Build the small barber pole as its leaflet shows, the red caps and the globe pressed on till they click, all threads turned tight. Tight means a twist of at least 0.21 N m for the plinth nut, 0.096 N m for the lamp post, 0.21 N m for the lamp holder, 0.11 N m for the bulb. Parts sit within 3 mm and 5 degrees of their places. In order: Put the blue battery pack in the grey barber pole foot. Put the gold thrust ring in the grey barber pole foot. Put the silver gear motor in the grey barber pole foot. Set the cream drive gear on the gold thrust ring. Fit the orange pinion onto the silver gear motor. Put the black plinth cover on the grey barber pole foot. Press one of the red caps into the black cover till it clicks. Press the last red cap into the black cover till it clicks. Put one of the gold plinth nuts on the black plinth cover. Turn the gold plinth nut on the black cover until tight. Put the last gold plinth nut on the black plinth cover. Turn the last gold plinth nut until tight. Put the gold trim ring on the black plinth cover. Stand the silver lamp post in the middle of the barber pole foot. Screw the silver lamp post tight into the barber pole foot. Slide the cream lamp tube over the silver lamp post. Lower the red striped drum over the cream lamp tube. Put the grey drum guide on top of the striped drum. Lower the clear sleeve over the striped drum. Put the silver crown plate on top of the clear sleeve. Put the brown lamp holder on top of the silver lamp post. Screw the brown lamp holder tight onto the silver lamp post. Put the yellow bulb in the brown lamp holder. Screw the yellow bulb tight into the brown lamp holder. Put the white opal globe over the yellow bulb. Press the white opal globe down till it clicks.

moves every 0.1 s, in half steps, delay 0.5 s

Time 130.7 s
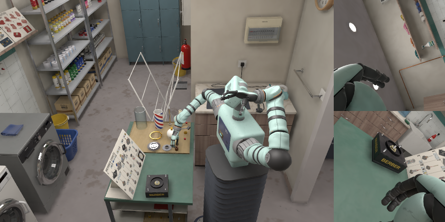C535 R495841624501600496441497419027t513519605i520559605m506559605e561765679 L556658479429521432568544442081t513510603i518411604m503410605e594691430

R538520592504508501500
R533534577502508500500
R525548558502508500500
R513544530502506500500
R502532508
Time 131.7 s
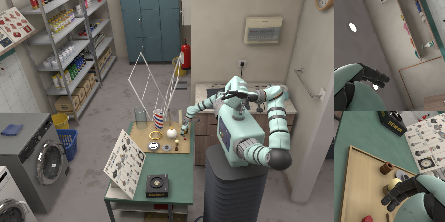C535 R515857670499600499430499429028t513519604i520559605m506559605e586771677 L557658479429521432568544442081t513510603i518411604m503410605e594691430

hold
R497498497
R495498495
hold
R498496498
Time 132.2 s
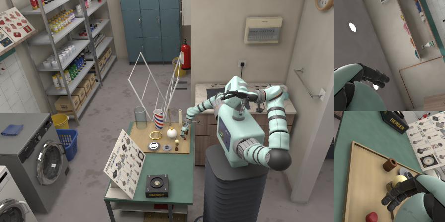C535 R514859670500600500429499429028t513519604i520559605m506559605e586773676 L556658479429521432568544442081t513510603i518411604m503410605e594691430

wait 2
R500504498
R501510496502502500500
R501518496
R500524498
R500520498
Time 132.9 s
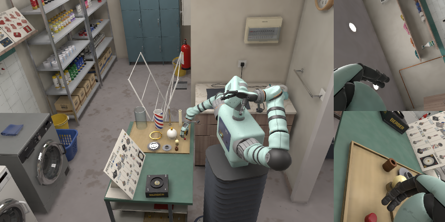C535 R514859670500600500429500429028t513519604i520559605m506559605e586773676 L556658479429521432568544442081t513510603i518411604m503410605e594691430

R500514498
hold
hold
hold
Rt500505500i500496500m500496500
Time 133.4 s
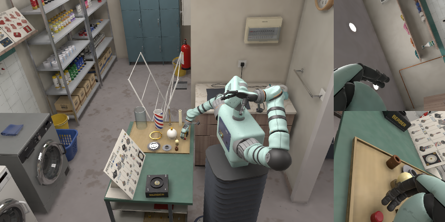C535 R514864670500600500429500430028t513519604i520559605m506559605e585777675 L556658479429521432568544442081t513510603i518411604m503410605e594691430

R498498498
Rm500496500
Rt500504500i500496500m500496500
Rt500503500m500496500
Rt500503500i500496500m500496500
Rt500503500i500496500m500495500
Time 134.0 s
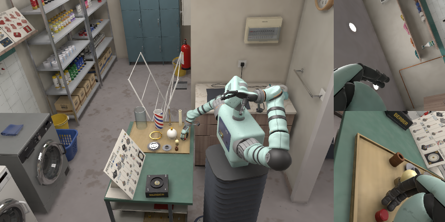C535 R514866669500600500429500430027t513519604i520559605m506559605e585778674 L556658479429521432568544442081t513510603i518411604m503410605e594691430

Rt500504500i500496500m500495500
Rt500502500i500496500m499500500
Rt500499500i500496500
Rt500504499i500499500m499498499
Rt501509497i499498498m500495498
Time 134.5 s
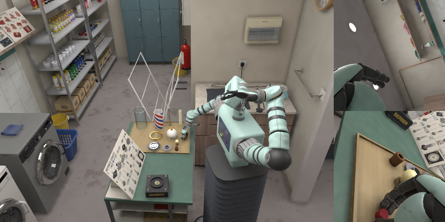C535 R514866669500600500429500430013t513526604i520552605m506552605e585779674 L556658479429521432568544442081t513510603i518411604m503410605e594691430

Ri499499499
Rt501507498m500497499
R500490498t500507498i500496499m500496499
R500478498t500508498e500478510
R497456497500498500500i499495498m500495498
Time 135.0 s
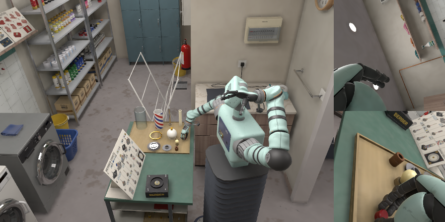C535 R514866669500600500429500430011t513526605i520549606m505550605e585779674 L556658479429521432568544442081t513510603i518411604m503410605e594691430

R496432493t500509498
R484430473500496500500t500510497m499494497
R463450443500496500500t501511496i499495498
R450472419500496498500t501513496i499494498m500493497
R442484410498496498500
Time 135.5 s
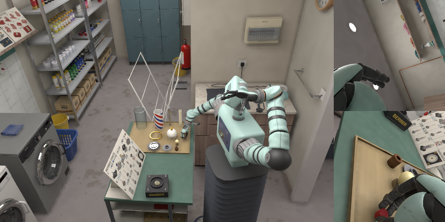C535 R514863669500600500429500430009t513528604i520550605m505549605e585776675 L556658479429521432568544442081t513510603i518411604m503410605e594691430

R441488406498496500500t501512496
R441490406500496500500
R441490408500496500500
R443490408498496500500
R445488407498496502500
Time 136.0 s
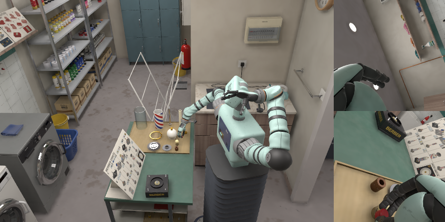C535 R506850656500600501431501427008t513528604i520549605m505549605e580765680 L557658479429521432568544442081t513510603i518411604m503410605e594691430

R443488408500496502500
R443490408500496500500
R443490408498496500500
R443490408498496500500
R443492408500496500500
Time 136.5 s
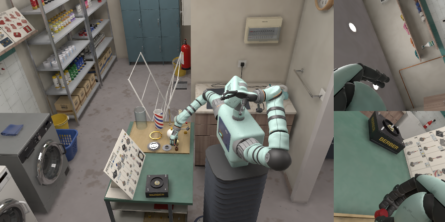C535 R490849631500600500434501425009t513528604i520549605m506549605e561768679 L556658479429521432568544442081t513510603i518411604m503410605e594691430

R443490408500496500500
R445490407
R446490409500496502500
R444490410500496502500
R444490410498496502500
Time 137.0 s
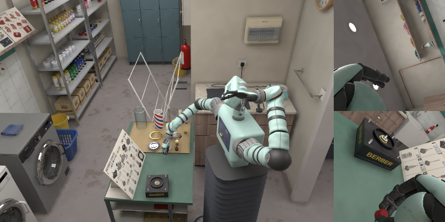C535 R474847606500600500437500422009t513528604i520549605m506549605e544781668 L556658479429521432568544442081t513510603i518411604m503410605e594691430

R446490409
R449490415500498502500
R452492420500496500500
R465498440
R481508467
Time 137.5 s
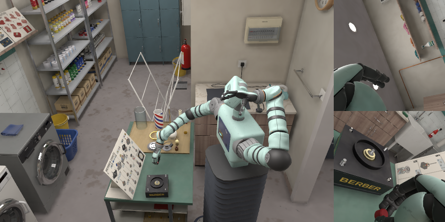C535 R458845580501600500440501420009t513528604i520549605m506549605e526789650 L556658479429521432569544442081t513510603i518411604m503410605e594691430

R494510489
R500504500
hold
hold
R500498502500500502500t502512496i500495498m499492496
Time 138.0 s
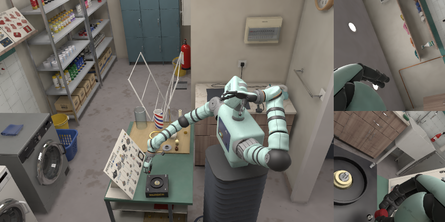C535 R446845560501600500442501418009t513528604i520549605m506549605e512790629 L556659478429521432569544442081t513510603i518411604m503410605e594691430

hold
R502496500
hold
hold
hold
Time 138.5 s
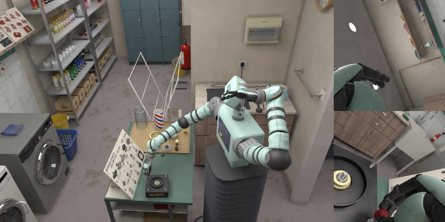C535 R445846559500600500442500418009t513528604i520549605m506549605e511791626 L556658478429521432568544442081t513510603i518411604m503410605e594691430

hold
R503496503
hold
hold
R502498502
hold
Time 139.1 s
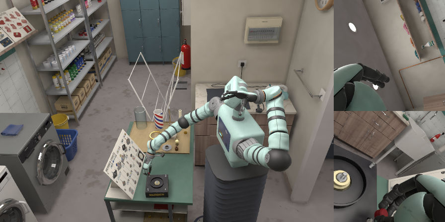C535 R445846559500600500442500418008t514528604i521549605m506549605e511791626 L556658478429521432568544442081t513510603i518411604m503410605e594691430

R502498502
R502500502
R505504503
R504506501
R502506502t499512496i498496499
R500506502
R500508502
R502508502
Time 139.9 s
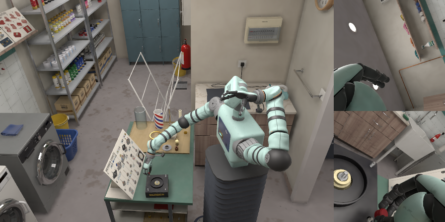C535 R445846560500600500442500418008t514528604i521549605m506549605e512791627 L556658478429521432568544442081t513510603i518411604m503410605e594691430

R502506500
R500506500
R500506502
R502506502
R502504502
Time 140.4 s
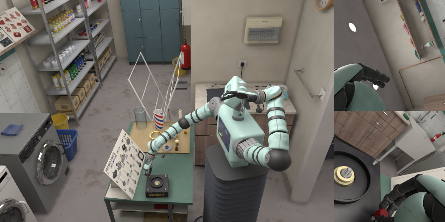C535 R446849560500600500442500418009t514528604i520550605m506549605e512792626 L556658478429521432568544442081t513510603i518411604m503410605e594691430

R502496502
hold
hold
hold
hold
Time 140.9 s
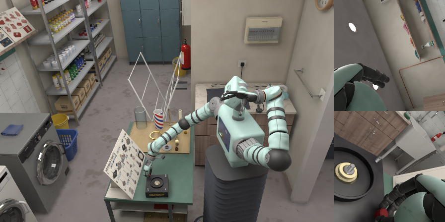C535 R446851560500600500442500418009t514528604i520550605m506549605e512792625 L556658478429521432568544442081t513510603i518411604m503410605e594691430

hold
hold
Rt501521492i499490497m499488494
Rt503531484i498485494m498483491
Rt503533482i497484493m498482489
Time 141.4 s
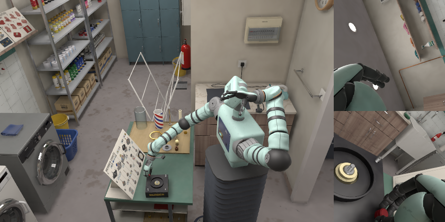C535 R446851560500600500442500418009t514528604i520550605m506549605e512792625 L556658478429521432569544442081t513510603i518411604m503410605e594691430

R502498502i496484493m498480489
R502502500m497480488
R500504502t504532483
R500506502
R500508502
R500510502i498482492
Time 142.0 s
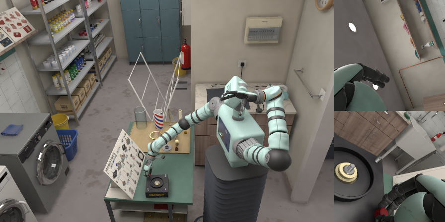C535 R446851560500600500442500418007t513530604i521549605m506549605e512792625 L556658478429521432568544442081t513510603i518411604m503410605e594691430

R500510502
R502510502
Ri497484493
hold
Ri496486494
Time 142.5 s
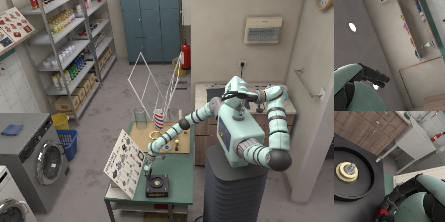C535 R446852560499600500442500418007t514530604i519550605m505548605e512793625 L556658478429521432568544442081t513510603i518411604m503410605e594691430

Rt502532482i495490495
R500512502
R500516502i495488494
hold
Rt503533482i495485493m499482491
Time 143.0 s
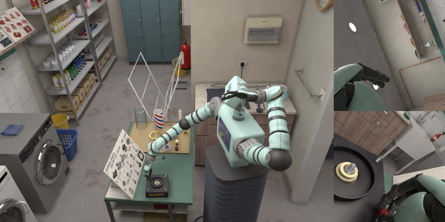C535 R446852560499600500442500418005t514530604i523545604m505549605e512793625 L556658478429521432568544442081t513510603i518411604m503410605e594691430

hold
hold
R500518502
R501518504
R501518504
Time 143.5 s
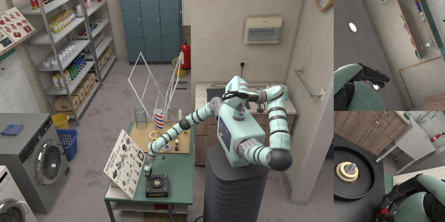C535 R446852560499600500442499418006t514530604i521547605m505549605e512793624 L557658478429521432568545442081t513510603i518411604m503410605e594691430

hold
hold
hold
R503510503t498518493i503489496m501493497
R503504503t499499500i501500500m500501500
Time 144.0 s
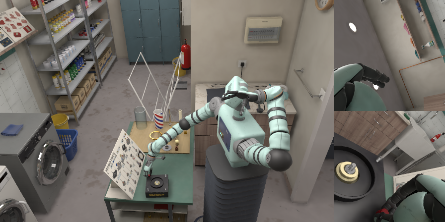C535 R446852559499600500442499418006t518530604i514550605m503546604e512793624 L557658478429521432568545442081t513510603i518411604m503410605e594691430

R504500501t498498500i499501500
R504498501500500498500t498498500i498501500m499502500
Rt498498500i499501500m500503501
R502496502t498497500i499502500m500505501
R502484502t495492500i501507499m500511501
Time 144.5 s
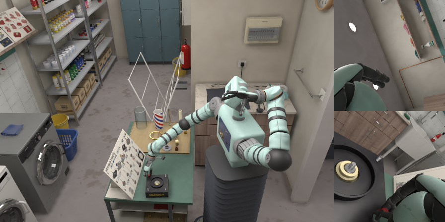C535 R445853560499600500442500418004t521531604i515550605m504545603e512793624 L556658478429521432568544442081t513510603i518411604m503410605e594691430

R502468502t494493500i503508499m501512501
R506448511500508500500t495495501i504504500
R512432526500516500500i505500500m502503501
R524434552500520500500t498500501
R535446578500522500500
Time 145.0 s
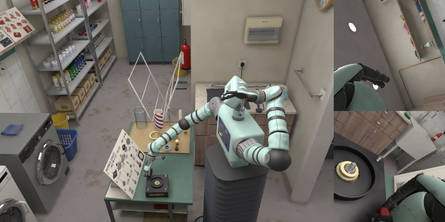C535 R446852560500600500442500418012t519526604i514554606m503549604e513793625 L556658478429521432568544442081t513510603i518411604m503410605e594691430

R542452589500524498500t499501500
R544452591500524498500
R542450591500522498500
R542450591500522498500
R542452589500524498500
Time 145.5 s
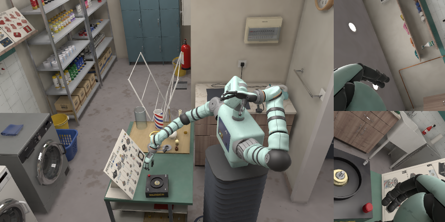C535 R449838568499600501433500426025t514520605i519558605m505558605e514789636 L556658478429521433568544442081t513510603i518411604m503410605e594691430

R542452589500524498500
R542452591500524498500
R540452592502524498500e564432560
R540452592502524498500
R542454591500524500500
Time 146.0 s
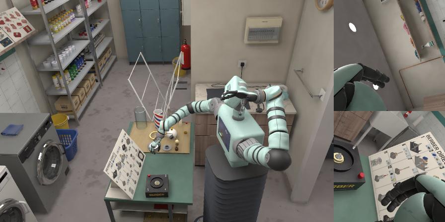C535 R460825593499600500418500443024t513521605i520558605m505558605e527781659 L556658479429521432568544442081t513510603i518411604m503410605e594691430

R543458593500524500500
R543460593502524498500e569386524 Le500500500
R542464589502524498500e579436516 Le500500500
R542470591500524498500e592494511 Le500500500
R544474599500524498500
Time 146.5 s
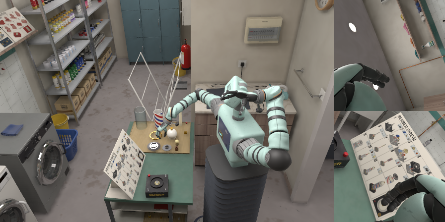C535 R472812618500600500407500463024t513521605i520558605m505558605e545763676 L556658479429521432568544442081t513510603i518411604m503410605e594691430

R545478603502524500500
R545482603504526499500
R545486603504526499500e575534488
R544492601502526498500e570550483
R544496599502524498500e561558479
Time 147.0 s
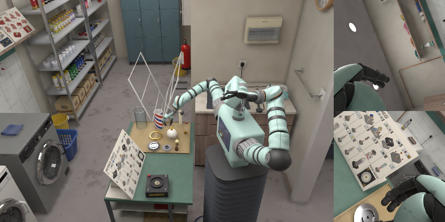C535 R483803643500600499401500484024t513521605i520558605m505558605e567744683 L556658478429521432568544442081t513510603i518411604m503410605e594691430

R544498599502524500500e551542479
R544500601502526500500e540538479
R544506601502526498500e530542479
R544514599502526498500e523532483
R543524597500528500500
